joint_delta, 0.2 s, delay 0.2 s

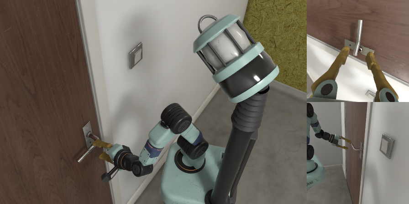R joints -49 16 136 -91 61 60, 382 71 1049, 82 -39 -42, 37 -21 90, 46. Torso joints 745. Camera 42 685 2072, 15 -65 -75, -97 -24 1

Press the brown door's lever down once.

R481583488395533577500
